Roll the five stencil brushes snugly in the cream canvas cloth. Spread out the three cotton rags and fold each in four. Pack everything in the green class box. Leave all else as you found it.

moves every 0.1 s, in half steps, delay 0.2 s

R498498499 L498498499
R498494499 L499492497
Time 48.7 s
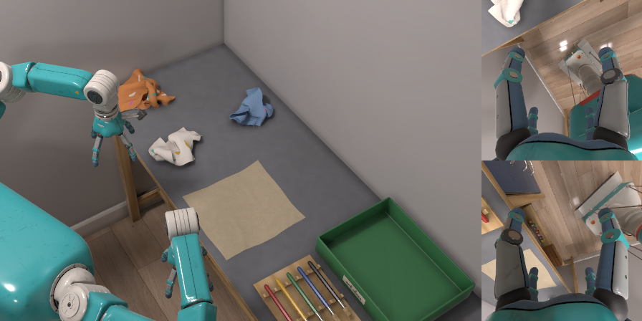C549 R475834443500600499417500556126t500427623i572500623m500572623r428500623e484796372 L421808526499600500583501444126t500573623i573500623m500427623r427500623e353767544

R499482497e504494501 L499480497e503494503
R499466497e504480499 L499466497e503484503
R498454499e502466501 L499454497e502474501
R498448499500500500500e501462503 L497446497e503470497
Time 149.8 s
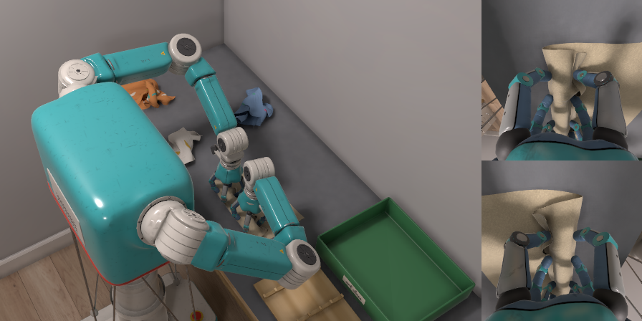C549 R517866504488599492403490524049t500469623i532500623m500531623r469500623e540815439 L498865532489599492522510597047t500532623i529500623m500471623r470500623e466779588

R502496501488500517500 L504496501488502515500
R503496503488500515500 L502496501488500515500r501500500
R503496503490500516500 L501496503490500518500
R504496501490498518500 L503498503490500518500
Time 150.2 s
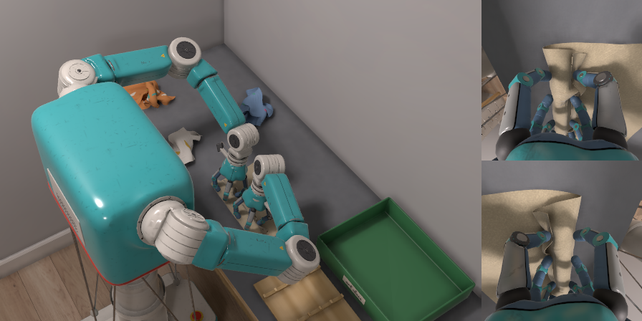C549 R517866505477596485405481526049t500469623i531500623m500531623r469500623e540815441 L499864532478596485521520596046t500531623i529500623m500471623r471500623e465782587

R504498501490498518500e504486518 L504498501490500516500
R501498503488500515500e510478520 L504498501488500515500
R504496501488500515500 L501498503488500517500
R504496501488500515500 L501498503490500518500
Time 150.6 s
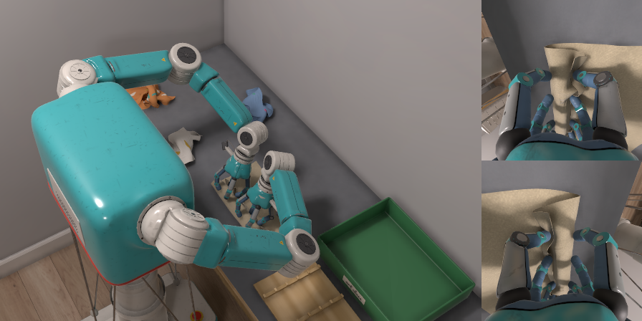C549 R518865505465591478408471527049t500469623i531500623m500531623r469500623e540813445 L499864532466591478518530594046t500531623i529500623m500472623r471500623e465786586

R501498503490500518500e499490521 L504496501490500516500
R501498503490498518500 L504498501490500516500
R503498503490498516500e500488525 L503498503490500516500
R502498501488500515500e500486525 L501498503488500517500
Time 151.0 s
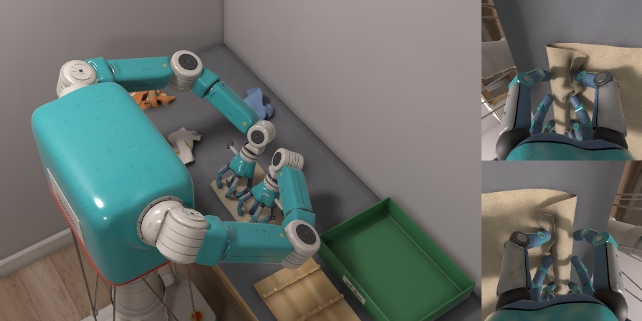C549 R519865505454584471412462530049t500469623i531500623m500531623r469500623e541811449 L500864533455584470514539591046t500531623i529500623m500472623r471500623e466790583

R504498501488500515500e499482527 L502498501488500517500
R502498501490500516500e498484529 L502498501491500514500
R500498500494500511500 L500498500495500509500
hold
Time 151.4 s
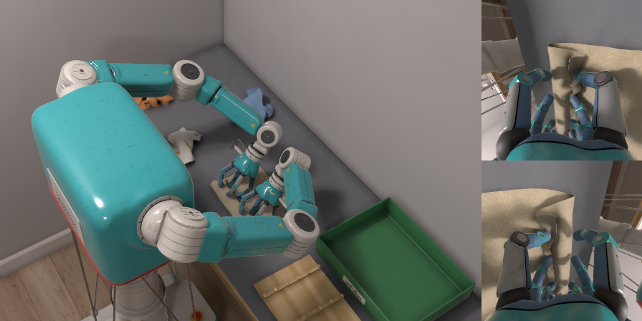C549 R519865506444575464417455533049t500469623i531500623m500531623r469500623e541807455 L501864533445575463508548587046t500531623i529500623m500472623r471500623e467794577

R498498499
hold
hold
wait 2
R498490499506500489500 L498492499508500490500
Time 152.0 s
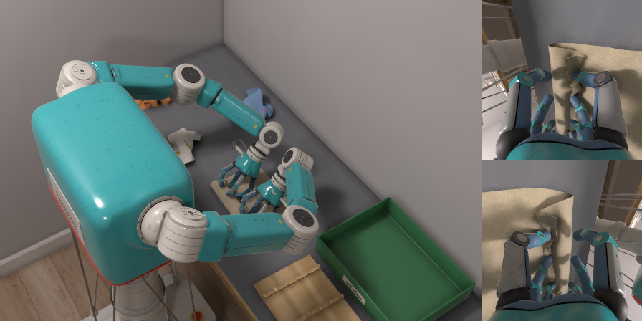C549 R519865506442573463419452534049t500469623i531500623m500531623r469500623e540806457 L501864533443573462507550586046t500531623i529500623m500472623r471500623e468796575

R499484497514500479500t500495501i505500501m500505501r495500501 L498484499514500479500t500505500i505500500m500494501r495500501
R497484497517500476500t500488501i511500501m500512501r488500501 L496482499517500476500t500512500i513500500m500486501r487500501
R495486496517502474500t500485500i514500500m500515500r486500500 L495486496517500476500t500514500i517500500m500483500r483500500
R493488495517502474500 L494490494517500474500
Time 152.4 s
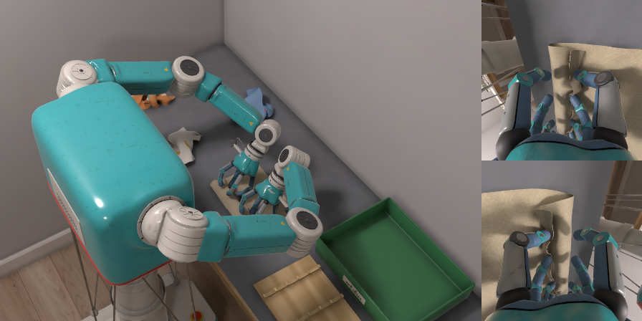C549 R520863506450580468414459531053t500466623i534500623m500533624r466500623e542805454 L501862534451581467511543589051t500534623i531500623m500469623r469500623e467792579

R493490495517500474500r494500499 L493490495515500474500
R491494495517500476500i503500500 L491492495515500475500t500502500m500496500
R491494495517500476500 L491492495517500476500m500498500
R492496493515502475500r499500500 L492494493517500474500
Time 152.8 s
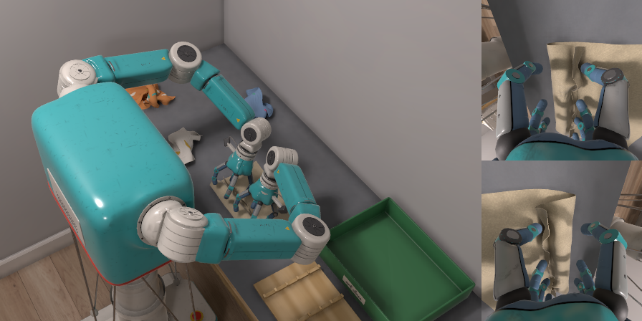C549 R519862506466592479408472527079t500453623i546500623m500546624r454500623e546802448 L500861533467592478518529594078t500546623i546500623m500455623r454500623e466785586

R494496494515502474500 L492496493517500474500
R493496495517500474500 L491498495517500476500
R491496495517500474500 L493496495515500475500
R491500495517500476500 L491498495515500475500
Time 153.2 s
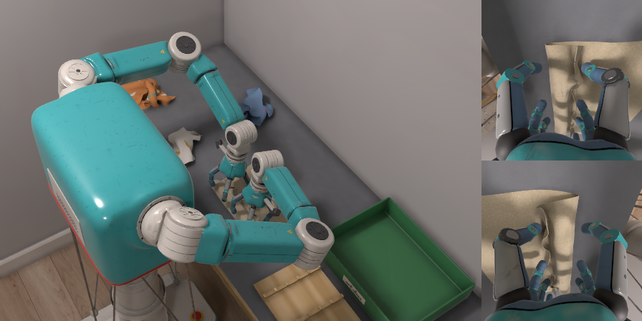C549 R518862505484598490404487525080t500453623i546500623m500547623r454500623e548800443 L499861532485598490522513597079t500546623i546500623m500453623r454500623e466777588

R492502493517500476500 L491500495517500474500
R492502493517502474500 L492502493517500474500e514478479
R491502495517502474500 L492504493517498476500
R492506497515500475500 L491508495517498476500
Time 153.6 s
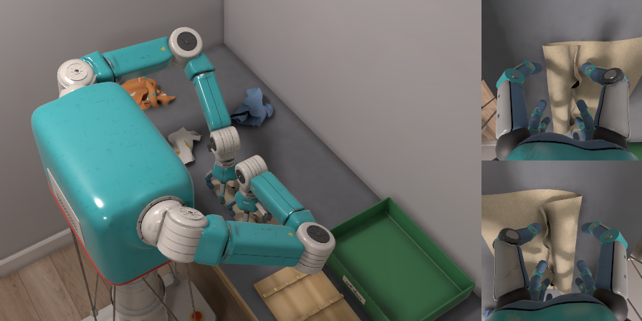C549 R517862504506600504403504524080t500453623i546500623m500547623r453500623e548800440 L498861531506600504523495597080t500546623i546500623m500453623r454500623e468771585

R493510495514500477500 L491512497517500476500e507520486
R493512495512500483500 L495512496511500481500e503530492
R494514498508500488500 L497514497506500487500e499532497
R498508499 L498508499504500495500
